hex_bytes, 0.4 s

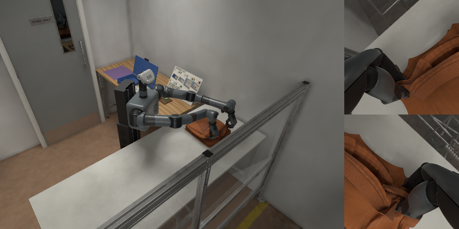R 363 1295 1431, -29 90 32, 60 43 -68, 3, tips 16 35 124, 24 55 126, 6 55 126, -12 46 119. L 528 1292 1550, -24 93 27, -61 -36 71, 2, tips 15 -34 125, 24 -52 125, 6 -54 126, -13 -48 121. Base. Camera 2195, 1 60 80, 100 -2 0

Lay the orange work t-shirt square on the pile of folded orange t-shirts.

81584D8657CA7F5804FFF8008008008008008008008008008008008007E07B287682F8047FDFFF800800800800800800800800800800800800800800800
